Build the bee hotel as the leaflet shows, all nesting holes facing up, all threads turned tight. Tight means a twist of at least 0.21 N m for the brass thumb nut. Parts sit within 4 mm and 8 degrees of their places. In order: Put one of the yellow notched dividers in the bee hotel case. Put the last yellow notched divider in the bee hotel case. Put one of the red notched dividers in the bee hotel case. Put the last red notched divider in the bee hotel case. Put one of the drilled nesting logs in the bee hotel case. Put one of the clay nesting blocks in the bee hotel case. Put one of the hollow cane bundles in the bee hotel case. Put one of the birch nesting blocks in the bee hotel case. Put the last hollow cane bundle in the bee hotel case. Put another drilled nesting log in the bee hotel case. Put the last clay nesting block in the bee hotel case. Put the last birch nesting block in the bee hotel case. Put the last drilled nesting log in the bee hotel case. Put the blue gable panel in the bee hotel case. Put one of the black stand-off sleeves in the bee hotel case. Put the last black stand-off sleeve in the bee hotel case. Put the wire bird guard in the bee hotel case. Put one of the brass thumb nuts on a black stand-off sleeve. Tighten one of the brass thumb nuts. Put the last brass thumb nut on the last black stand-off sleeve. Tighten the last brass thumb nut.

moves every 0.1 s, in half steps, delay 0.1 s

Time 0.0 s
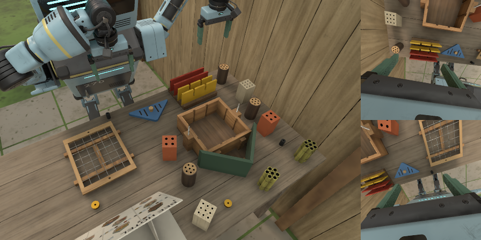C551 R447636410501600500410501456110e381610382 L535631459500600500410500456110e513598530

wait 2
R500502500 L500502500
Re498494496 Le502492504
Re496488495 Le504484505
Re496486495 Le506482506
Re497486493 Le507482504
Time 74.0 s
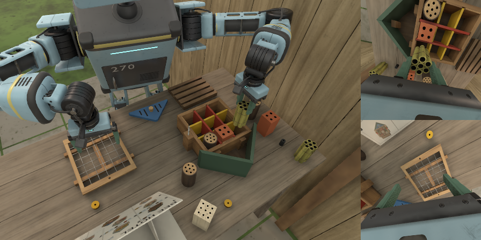C551 R438666354500600500404500471110e361612364 L562662397500600499448500586045e596614465

hold
hold
L501520498
L499540497
L498540499
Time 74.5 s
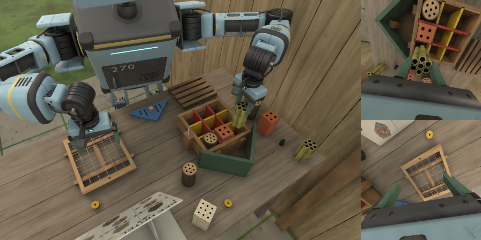C551 R438666354500600500404500471110e361612364 L561664397500600499448500586045e596615465

L500532500
L500532500
L500536500
L500544500
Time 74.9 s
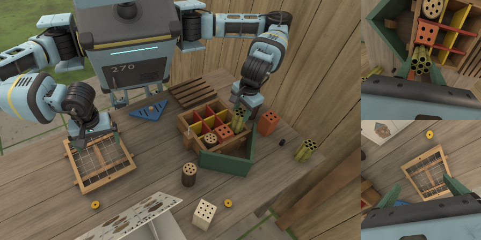C551 R438666354500600500404500471110e361612364 L561672396500600500448500586045e596618465

L500550500
L500554500e501510498
L500552500
L500542500
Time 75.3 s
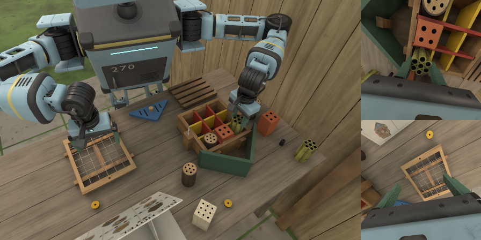C551 R438666354500600500404500471110e361612364 L561683397499600500448500586045e596621465

L500532500
L500516500
L500504500500502500500
hold
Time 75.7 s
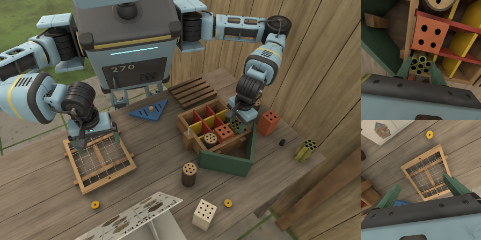C551 R438666354500600500404500471110e361612364 L561690396500600500448500586045e596623464

hold
L500502500500500500510
L500502500500500500509
hold
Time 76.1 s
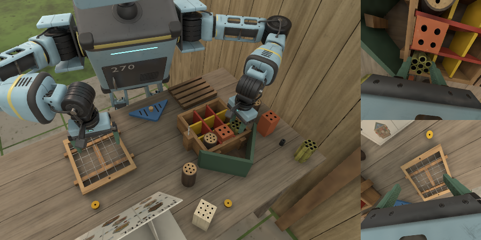C551 R438666354500600500404500471110e361612364 L561690396500600500449500586050e596623464

hold
hold
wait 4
L500474500
L498450496499498502503
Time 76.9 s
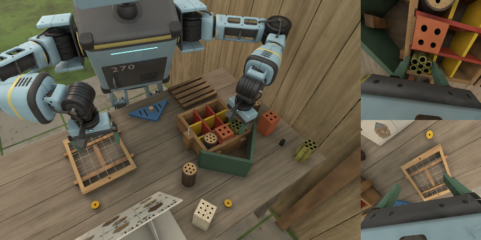C551 R438666354500600500404500471110e361612364 L561689397500600500449500586054e596623464

L487442475497492505500
L477450450495486508504
L465468424494484510500e486480439
L458486410494484510503e478482422
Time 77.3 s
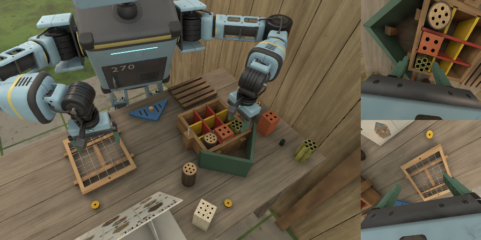C551 R438666354500600500404500471110e361612364 L558678389495600496443500582060e596620461

L457494404492484509500e473488419
L458498402492484509500
L457500404492484509500
L457500404492484509505
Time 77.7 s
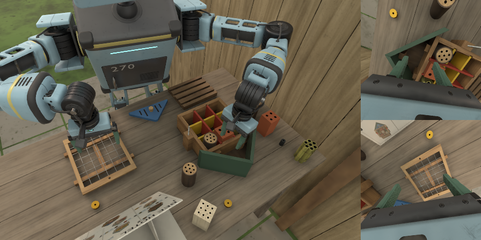C551 R438666354500600500404500471110e361611364 L548677368489599490433500574063e590617444

L458500402490484508500
L458500402490486508503e456502432
L458500402490486508500e450498433
L459498401489484507503
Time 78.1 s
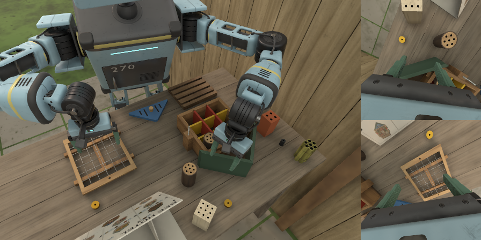C551 R438666354500600500404500471110e361612364 L540677349484597484426499567071e581618427

L459496401489484507500
L459500403490484508503
L459504403489484507500
L461510409489484507500
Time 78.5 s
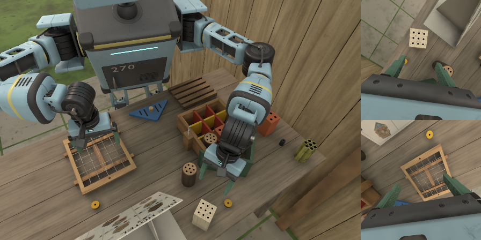C551 R438666354500600500404500471110e361612364 L531676328481595475418499558077e567620413

L471520430490486505500
L484526454491488504500
L495520478
L499506494497498501503
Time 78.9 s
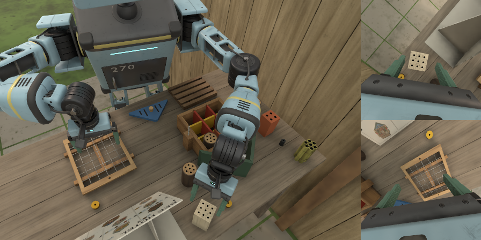C551 R438666354500600500404500471110e361612364 L524681312480592466412499548077e555625404

L502500501
hold
hold
hold
L503524499e498502499
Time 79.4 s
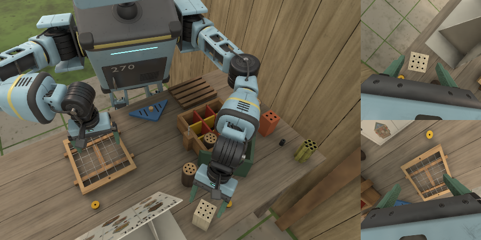C551 R438666354500600500404500471110e361612364 L524681311480592466412499548080e555625404

L507544500e498516496
L506550499
L504542498500500500500
L500526500
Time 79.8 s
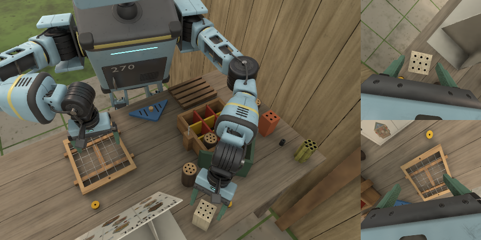C551 R438666354500600500404500471110e361612364 L525689311480592466412499548080e555628404

hold
hold
L500500500500500500466
hold
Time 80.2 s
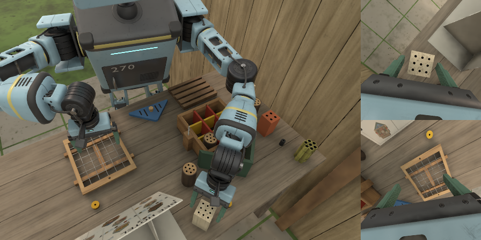C551 R438666354500600500404500471110e361612364 L525692311480592466412499548080e554630404

hold
hold
hold
hold
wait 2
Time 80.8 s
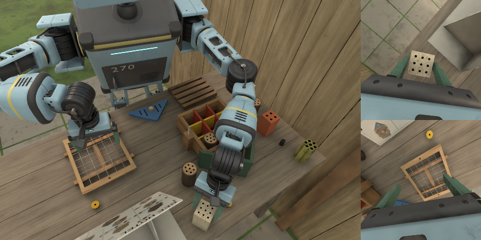C551 R438666354500600500404500471110e361612364 L525692311480592466412499548056e554630404

hold
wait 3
L501478503500506500500
L502456508500514500500
L509444520500524500500
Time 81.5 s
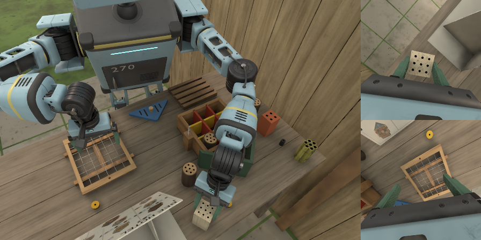C551 R438666354500600500404500471110e361612364 L525691312480592466413499550055e555630404

L515446533500532500500
L520450543500536500500
L521454549500536500500e541476528
L522456552500536500500
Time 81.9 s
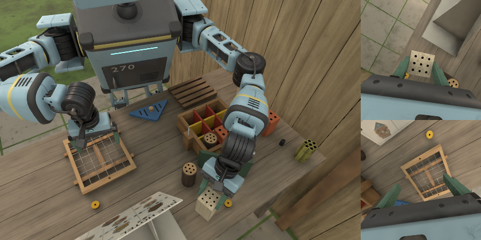C551 R438666354500600500404500471110e361612364 L528679318473592471426499568055e561625408

L524458553500538500500
L525458554502538501500
L527458555502536501500
L526460556500536500500
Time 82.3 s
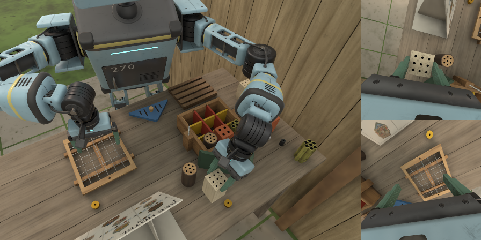C551 R438666354500600500404500471110e361612364 L533669329466592480448500586055e570622415

L525462558501536498500
L522464559501536498500
L519466559500538500500e523484527
L517470560502538501500e524486534
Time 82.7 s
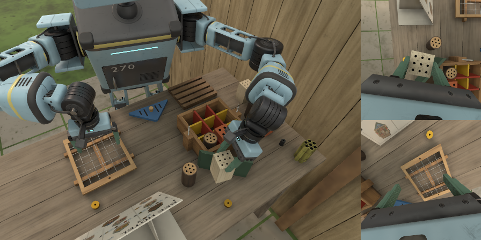C551 R438666354500600500404500471110e361612364 L538661342462592490474500596055e577619422

L515472562502536501500
L512476564500536500500
L509480565500536500500
L505482567500536500500
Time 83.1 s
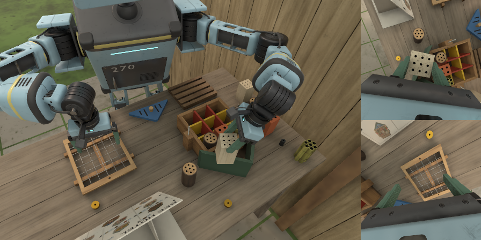C551 R438666354500600500404500471110e361612364 L542655356461592500502500600055e582617429

L502486568502536501500
L498490570502538501500e519498533
L496494571500536500500e517494532
L495496572500536500500e518498535
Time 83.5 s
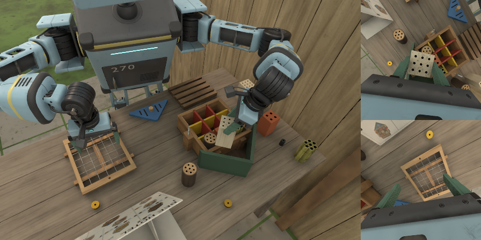C551 R438666354500600500404500471110e361612364 L542652369462592510526500597055e586617436

L492498573502536501500
L490504572503536499500
L492504566500538500500
L492512561502538501500
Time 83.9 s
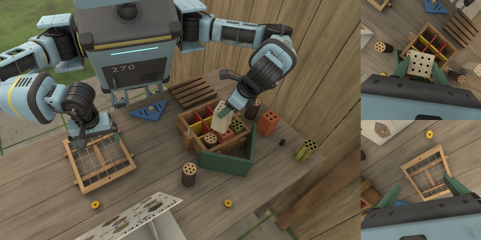C551 R438666354500600500404500471110e361612364 L540652387467592521555500584055e590618443

L493516557502536501500
L495524549500536500500
L497530538500534500500e504506509
L498530525502528501500
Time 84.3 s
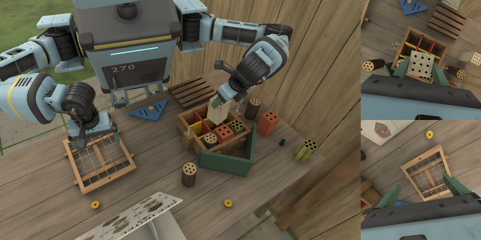C551 R438666354500600500404500471110e361612364 L539656400474592530576501565055e592621448

L500526512500520500500
L501518503500512500500
hold
hold
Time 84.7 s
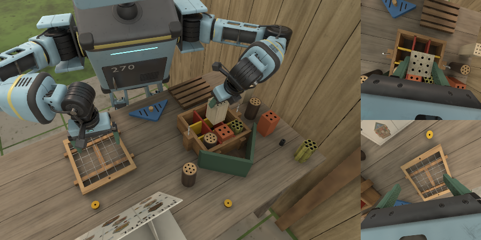C551 R438666354500600500404500471110e361612364 L539661403479592534586501552055e592622448

L500498500
L500502500
L500518500
L498534499
L498536499
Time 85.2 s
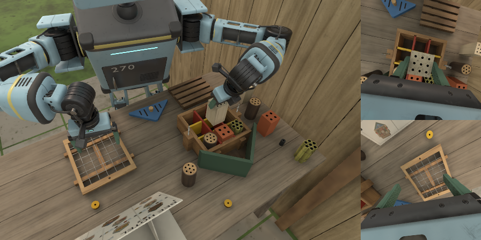C551 R438666354500600500404500471110e361612364 L539663403479592534586501552055e592623448

L500530500
L500530500
L500536500
L500544500
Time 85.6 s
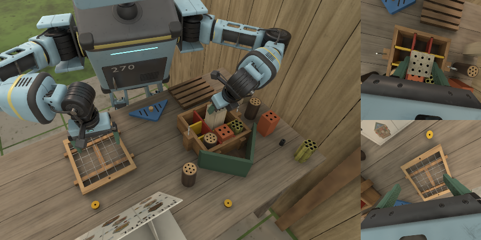C551 R438666354500600500404500471110e361612364 L539671403479592534586501552055e592626448

L500550500e501512503
L500552500
L500550500
L500542500
